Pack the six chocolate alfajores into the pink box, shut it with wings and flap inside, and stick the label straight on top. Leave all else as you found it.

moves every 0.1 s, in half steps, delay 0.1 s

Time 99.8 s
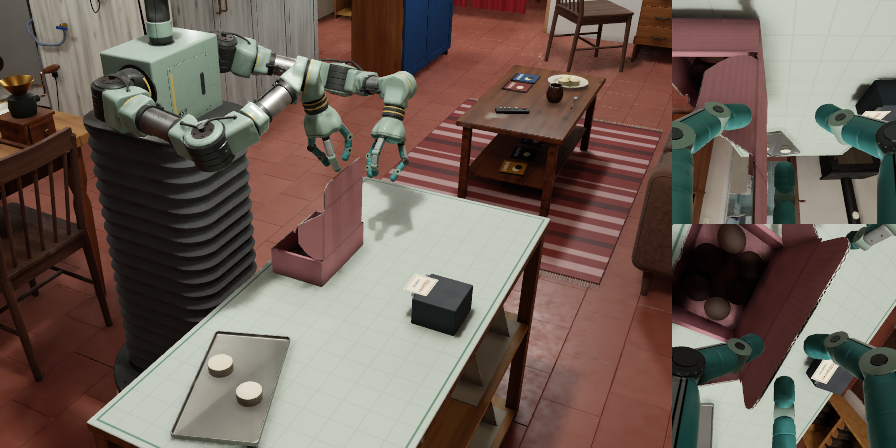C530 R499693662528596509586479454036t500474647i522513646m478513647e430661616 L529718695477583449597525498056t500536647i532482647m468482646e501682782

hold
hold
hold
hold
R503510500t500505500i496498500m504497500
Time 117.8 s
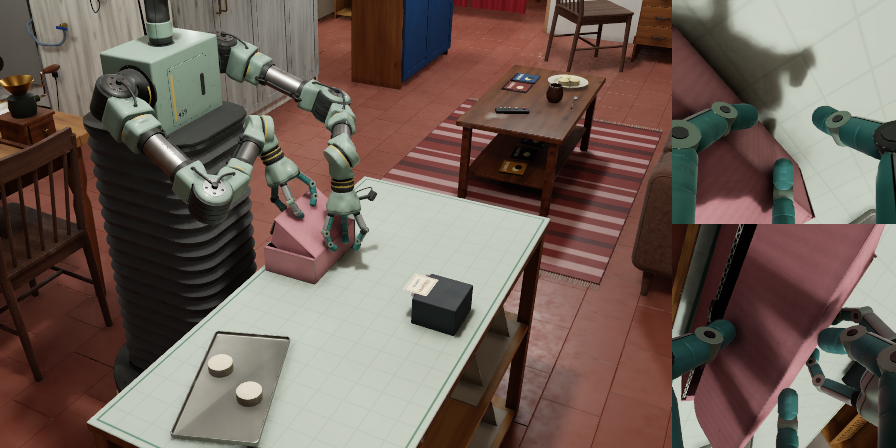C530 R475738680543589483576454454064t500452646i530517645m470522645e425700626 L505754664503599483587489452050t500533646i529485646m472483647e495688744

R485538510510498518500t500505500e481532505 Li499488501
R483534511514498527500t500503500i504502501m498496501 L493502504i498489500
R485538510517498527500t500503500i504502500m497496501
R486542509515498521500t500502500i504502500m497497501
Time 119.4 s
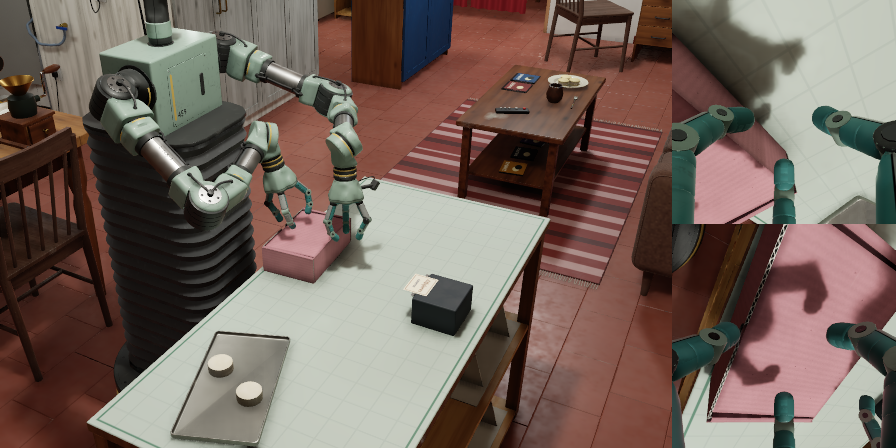C530 R469744683529595492583471452075t500454646i539523647m461523647e423703627 L506745663503598483588490453051t500533646i528482647m471483647e496683743

Li500501500
hold
R497496500499498498500t500504500i496498500m504498500 L498494504
R495484491497492497500t500512500i490494500m510494500 L501482517496500493500
R491472476493486495500t500512500i490494500m510494500 L505466537493498485500
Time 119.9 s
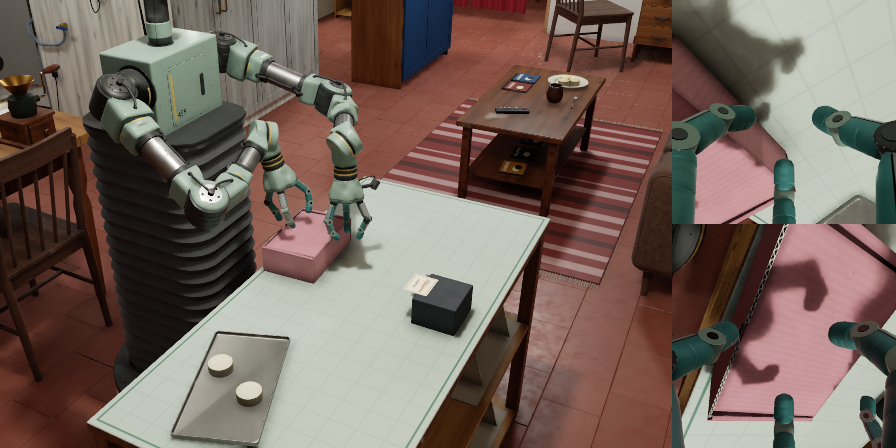C530 R469744683529595492583471452076t500454646i540523646m460523646e423703627 L506745663503598483588490454050t500533646i529483647m471483647e496683743

R485454447490476490500t500512500i490494500m510494500 L508446571488498476500
R477442418484468490500t500512500i490494500m510494500e450474430 L510430600486496470500
R474434395481462490500t500511500i490494500m510494500 L510420620485496469500
R472430381478458492500t500512500i490494500m510494500 L510416629486496467500
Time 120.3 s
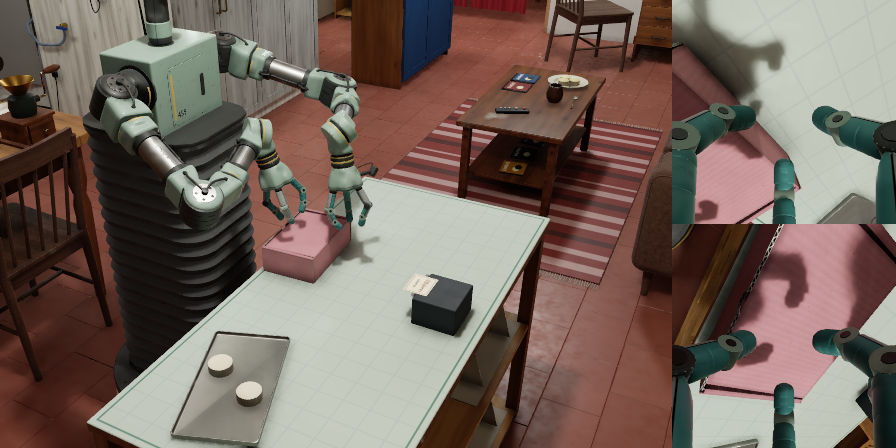C530 R468737674535593491587464465043t500471646i526515647m474515647e417699617 L509737674515596477586476456050t500533646i529484647m471483647e502679760

R471430376476458496500t500502499i497498499m503498499 L514414631489496468500
R473428375473458499500t500506498i492495497m508495497e417456420 L516416631493496469500
R473426378473458501500t500501500i499500500m501500500e420454431 L519416631497496474500
R472424381470458504500t500505499i495497498m505497498e423452437 L521416630502496477500
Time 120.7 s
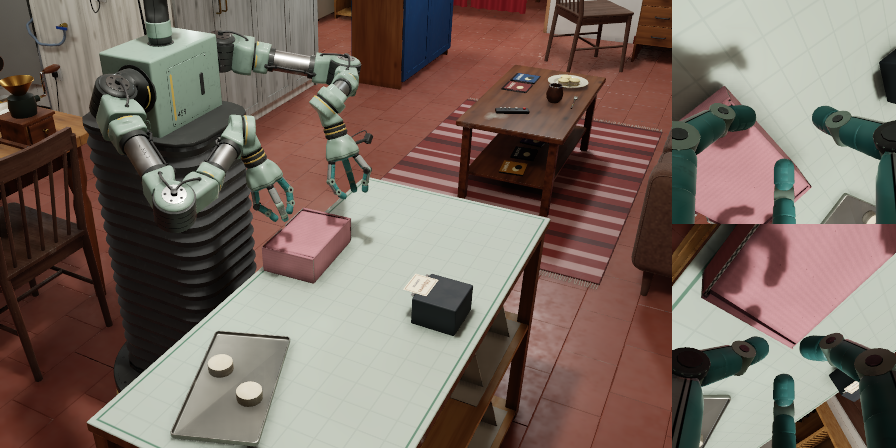C530 R464728658539591488591460487028t500478646i519511646m481511646e407693607 L511725691531591472582460459050t500533646i529484647m471483647e504673777

R469424383469460507500t500507498i492495497m508495497e425444440 L522414632508496481500
R465422384469460510500t500499500i500500501m500500501e426444447 L524414630510498484500
R461422385469462510500t500501499i497498499m503498499 L524416630514498489500
R456422386469462512500t500497502i502502502m498502502 L525416629516496492500
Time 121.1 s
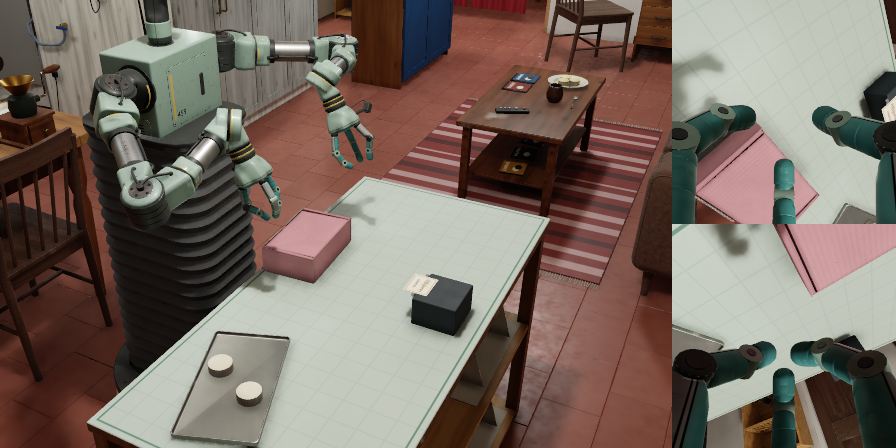C530 R460716639540590482592462514014t500484644i513507644m487507644e395685597 L515712711541587474578451460050t500533646i529484647m471483647e502663796

R453422389469462512500t500503499i496498498m504498498 L527416628516496495500
R450420391469462515500t500507498i492495496m508495496 L527416628517496496500
R448420392470462517500t500498502i503502502m497502502e430454477 L526418623517496499500
R450422394471462518500 L524424615517496499500
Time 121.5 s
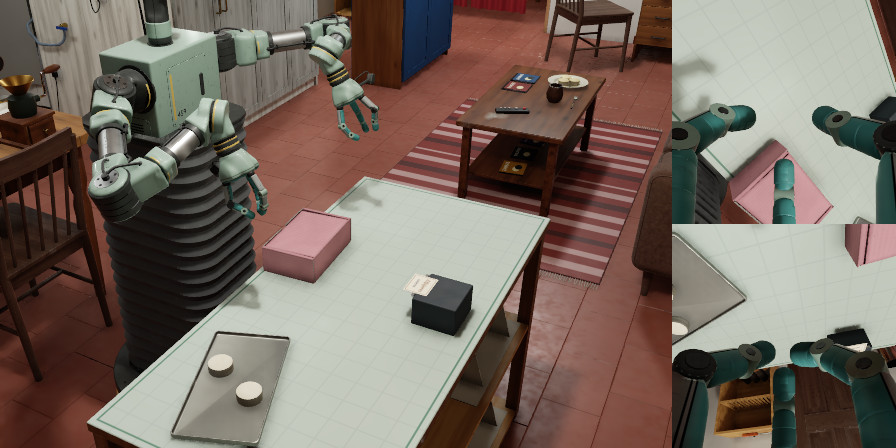C530 R453704621538589476588472538010t500485644i511506643m489506643e382676590 L520700732545587482576452457050t500533646i529484647m471483647e496654812

R452426400472464520500 L521440592
R457432409475468517500t500498500 L513456564510498500500
R466446430480476514500 L508474538
R475462451486484509500
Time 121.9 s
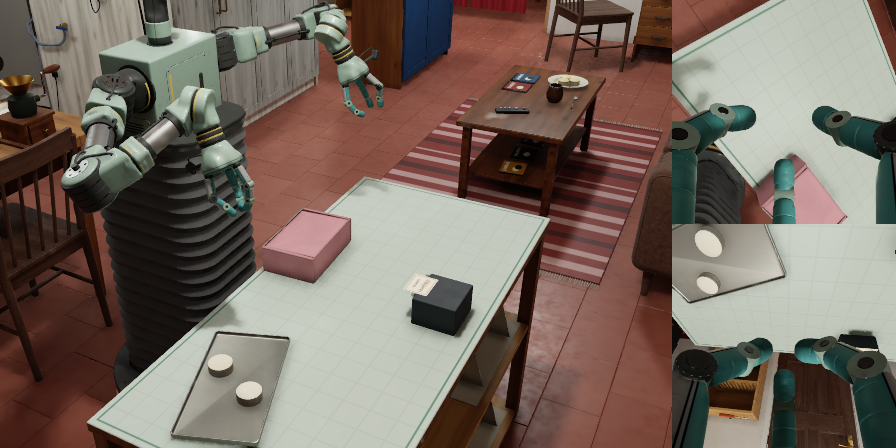C530 R446693605535589470581488558021t500481647i516509647m484509647e372669587 L524690747546588489577455455050t500533646i529484647m471483647e490649823

R484478471
R491488486495496504500
hold
hold
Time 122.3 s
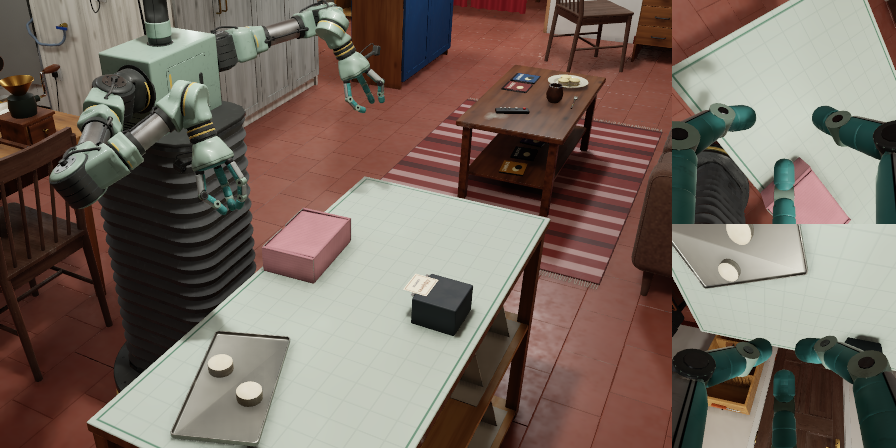C530 R443689598534588467577495564022t500481646i516510647m484510647e368667587 L524688750546588491577455454050t500533646i529484647m471483647e489648824

hold
B500500501
B498496510
B495489526
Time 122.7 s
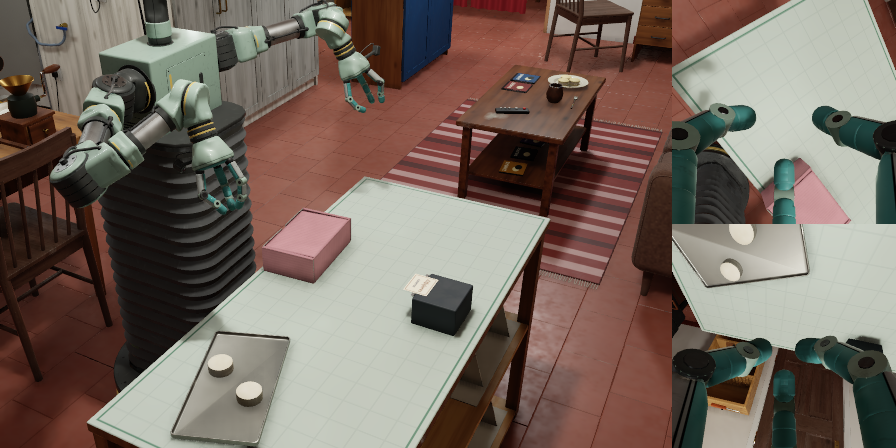C530 R443688598533588467576496564022t500481646i516510647m484510647e368667587 L524688750546588491577455455050t500533646i529484647m471483647e489648824

B492481543
B490475555
B489472562
B489472564
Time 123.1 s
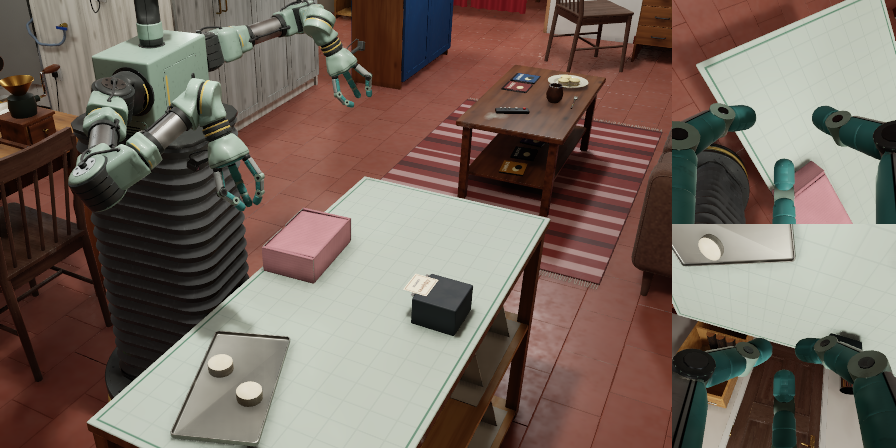C530 R455688603538588472565496576022t500481646i516510647m484510647e383667580 L511688766547588498583455468050t500533646i529484647m471483647e464648833

B489474560
B491479549
B494486533
B498494516
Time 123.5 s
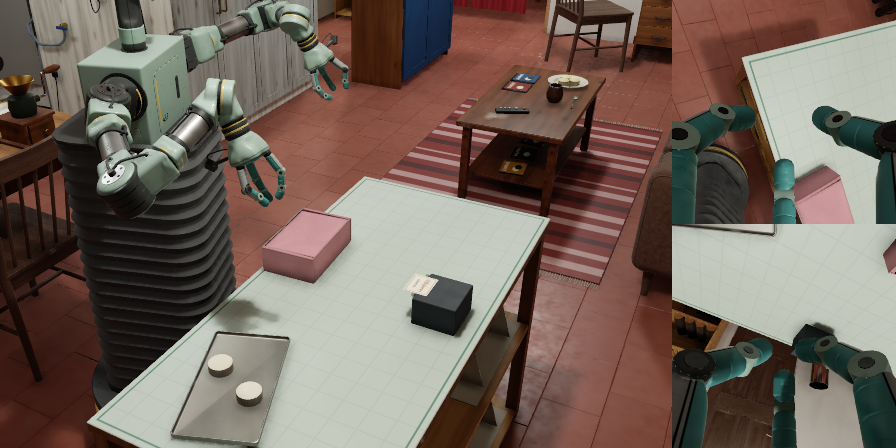C530 R464688608541588478554495584022t500481646i516510647m484510647e395667576 L497688777547588505587455479050t500533646i529484647m471483647e444648838

hold
hold
hold
hold
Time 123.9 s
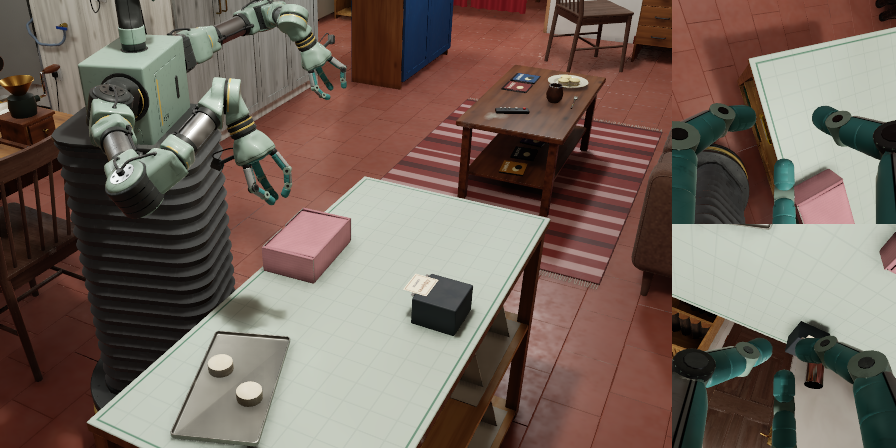C530 R467688610542588479553496585022t500481646i516510647m484510647e399667575 L497689779546588506587455481050t500533646i529484647m471483647e440648838

hold
hold
hold
hold
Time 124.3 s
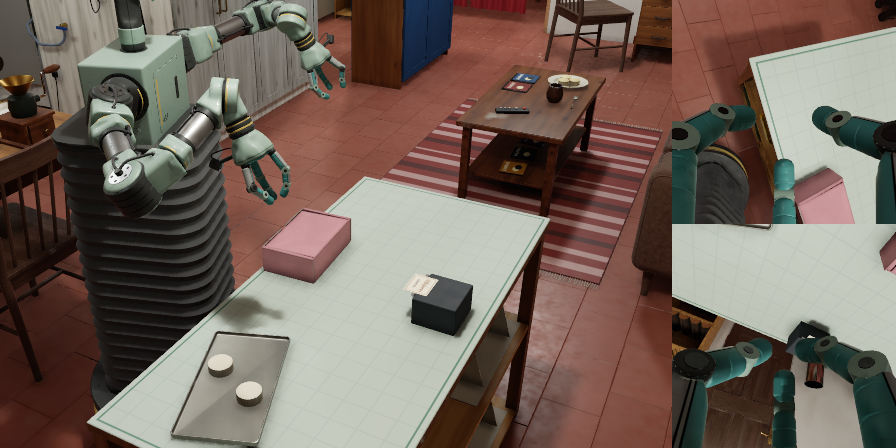C530 R466688609542588479553495585022t500481646i516510647m484510647e398666575 L496688779547588506587455481050t500533646i529484647m471483647e440648839

hold
hold
hold
hold
R515510506496496498500
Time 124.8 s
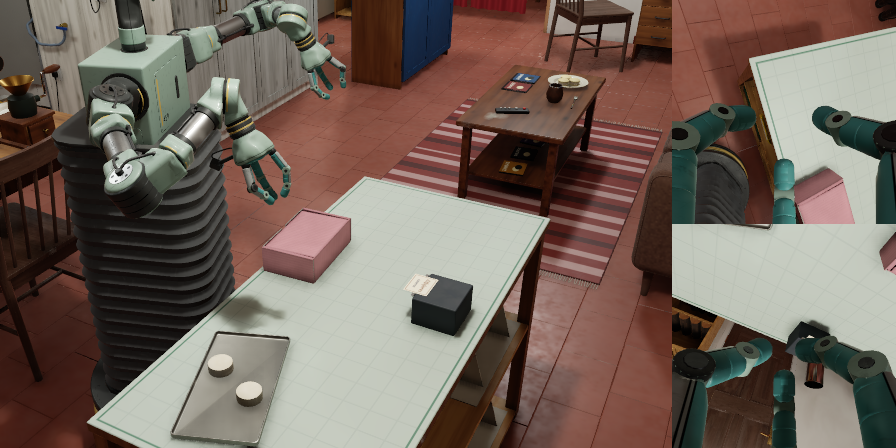C530 R466688609542588479553496585022t500481646i516510647m484510647e398667575 L496688779546588506587455481050t500533646i529484647m471483647e440648838

R536524512492492496500
R566544521485488494500
R590560528481484492500
R606572535475480492500e581606571
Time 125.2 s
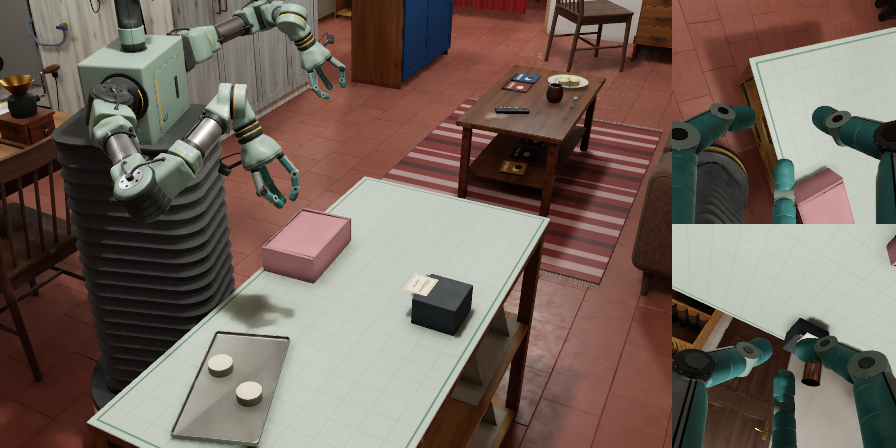C530 R473693611544586476549499587022t500481646i516510647m484510647e402670577 L496688779547588506587455481050t500533646i529484647m471483647e440648838

R613578537474478490500
R617580539473478489500
R617580539473478489500
R617580539473478489500
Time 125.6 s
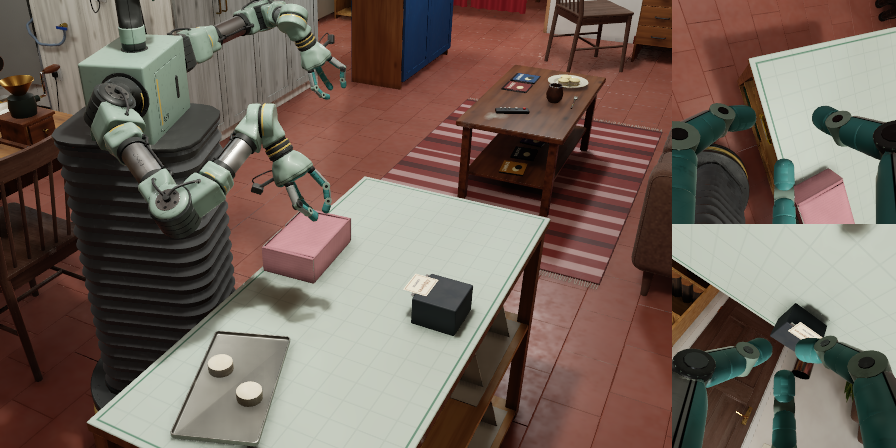C530 R493706617552580470538510592022t500481646i516510647m484510647e416691592 L496688779546588506587455481050t500533646i529484647m471483647e440648839

R618580538473478489500
R617582536470478488500
R619582535470478488500
R619580535471476487500
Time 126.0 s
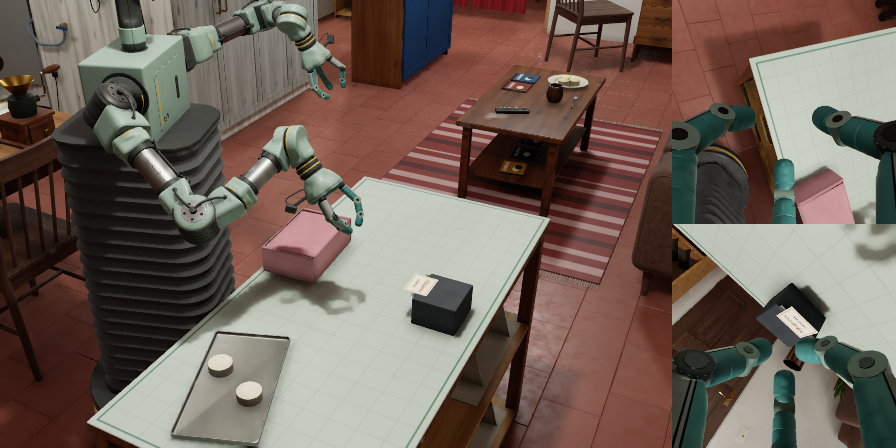C530 R510718622558574466529520594022t500481646i516510647m484510647e422700602 L496688779546588506587455481050t500533646i529484647m471483647e440648839

R620578536471476487500
R616574535471476487500
R608572531471478487500
R582562521478482489500
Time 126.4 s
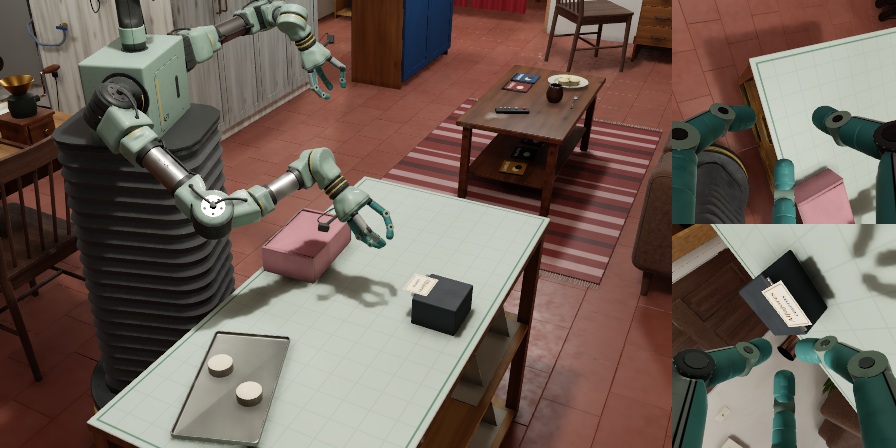C530 R529730628566565463520533592022t500481646i516510647m484510647e429702613 L496688779546588506587455481050t500533646i529484647m471483647e440648839

R553550511482486491500
R525530503
hold
R502504499
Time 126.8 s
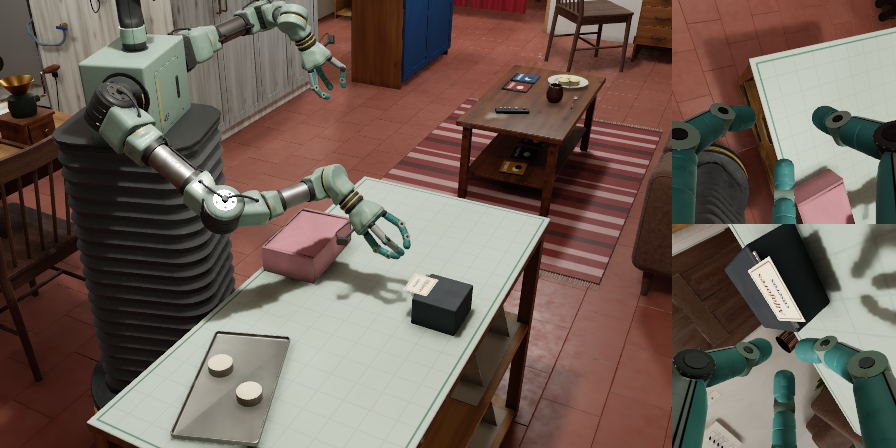C530 R538738630571559462515541590022t500481646i516510647m484510647e433703619 L496688779546588505587455481050t500533646i529484647m471483647e440648839

hold
hold
hold
R501510494498500494500
R504524492494500487500
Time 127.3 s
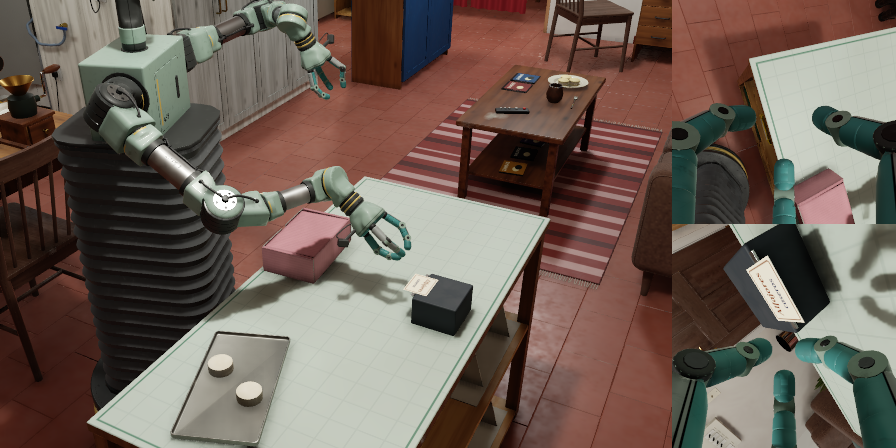C530 R539739630572559462514541590022t500481646i516510647m484510647e433703620 L496688779546588505587455481050t500533646i529484647m471483647e440648839

R506544488489502480500
R509554485488502476500
R513552484489500478500
R517542483492500484500
